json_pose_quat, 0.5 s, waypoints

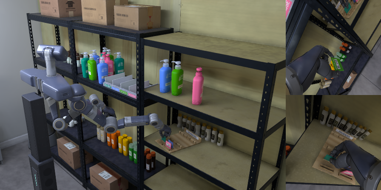R 651 -439 56, 9 19 -98, 97 -25 4, 0, tips 15 40 124, 23 53 125, 6 53 125, -10 40 60, -21 40 55. L 423 -81 132, 8 19 -98, -91 40 0, 34, tips 14 -12 125, 15 -78 125, 6 -45 63, -10 -42 56, -22 -42 51. Base. Camera -758 -1712 1139, 64 68 -37, 73 -68 0
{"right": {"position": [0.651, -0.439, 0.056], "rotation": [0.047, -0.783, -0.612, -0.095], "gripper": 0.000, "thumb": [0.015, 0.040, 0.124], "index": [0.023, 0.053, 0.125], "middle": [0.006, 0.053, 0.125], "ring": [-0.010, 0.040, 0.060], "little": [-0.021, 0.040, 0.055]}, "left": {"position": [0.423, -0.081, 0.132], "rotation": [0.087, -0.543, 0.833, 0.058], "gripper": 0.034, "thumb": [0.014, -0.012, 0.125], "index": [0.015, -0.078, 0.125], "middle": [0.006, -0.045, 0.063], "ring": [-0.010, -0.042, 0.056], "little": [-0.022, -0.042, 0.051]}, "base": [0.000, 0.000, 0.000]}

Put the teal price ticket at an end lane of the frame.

{"right": {"position": [0.639, -0.438, 0.081], "rotation": [0.043, -0.780, -0.616, -0.099], "thumb": [0.017, 0.052, 0.119], "index": [0.022, 0.046, 0.122], "middle": [0.005, 0.046, 0.122], "ring": [-0.010, 0.042, 0.057], "little": [-0.021, 0.041, 0.052]}, "left": {"position": [0.426, -0.080, 0.185], "rotation": [0.103, -0.478, 0.871, 0.045], "gripper": 0.019, "thumb": [0.016, -0.025, 0.123], "index": [0.016, -0.066, 0.124], "ring": [-0.010, -0.041, 0.057], "little": [-0.021, -0.041, 0.052]}}
